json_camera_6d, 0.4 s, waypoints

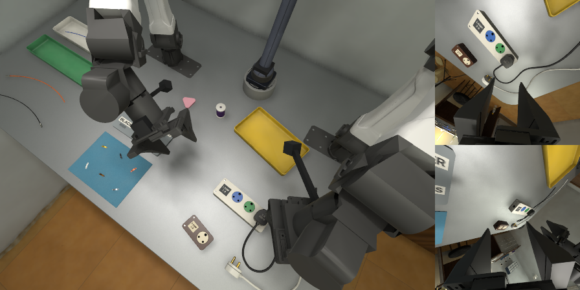R -87 -3 522, 47 75 46, 88 -39 -27, 72. L 126 140 450, -21 54 82, 98 12 17, 49. Camera 586, 1 -40 -92
{"right": {"position": [-0.087, -0.003, 0.522], "rotation": [0.021, -0.532, 0.846, 0.882, -0.389, -0.266], "gripper": 0.072}, "left": {"position": [0.126, 0.140, 0.450], "rotation": [0.010, -0.834, 0.551, 0.978, 0.122, 0.167], "gripper": 0.049}}

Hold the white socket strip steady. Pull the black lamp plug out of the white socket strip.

{"right": {"position": [-0.027, 0.054, 0.522], "rotation": [-0.441, -0.261, 0.859, 0.732, -0.658, 0.176], "gripper": 0.072}, "left": {"position": [0.109, 0.139, 0.466], "rotation": [0.441, -0.750, 0.493, 0.889, 0.440, -0.127], "gripper": 0.049}}
